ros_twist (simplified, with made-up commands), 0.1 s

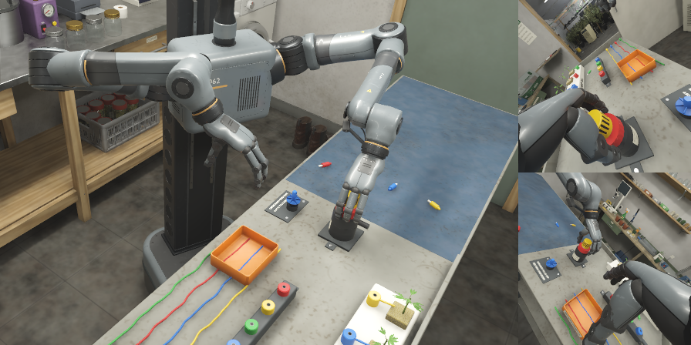R 494 -200 234, 0 0 -100, 71 70 0, 96, tips 17 -13 122, 29 106 123, 6 107 125, -18 107 121. L 587 78 101, 0 1 -100, -55 83 0, 64, tips 17 -6 124, 27 -87 125, 6 -87 125, -16 -87 121. Base. Camera 1234 -654 887, -65 46 -60, 51 86 10

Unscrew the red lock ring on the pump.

right_twist: {linear: {x: 0.000, y: 0.000, z: 0.000}, angular: {x: 0.00, y: 0.00, z: 0.00}}
right_gripper: {position: 0.096}
right_thumb: {thumb_x: 0.000, thumb_y: 0.000, thumb_z: 0.000}
right_index: {index_x: 0.000, index_y: 0.000, index_z: 0.000}
right_middle: {middle_x: 0.000, middle_y: 0.000, middle_z: 0.000}
right_ring: {ring_x: 0.000, ring_y: 0.000, ring_z: 0.000}
left_twist: {linear: {x: 0.000, y: 0.000, z: 0.000}, angular: {x: 0.01, y: -0.01, z: -1.79}}
left_gripper: {position: 0.064}
left_thumb: {thumb_x: 0.000, thumb_y: 0.000, thumb_z: 0.000}
left_index: {index_x: 0.000, index_y: 0.000, index_z: 0.000}
left_middle: {middle_x: 0.000, middle_y: 0.000, middle_z: 0.000}
left_ring: {ring_x: 0.000, ring_y: 0.000, ring_z: 0.000}
cmd_vel: {linear: {x: 0.000, y: 0.000}, angular: {z: 0.00}}
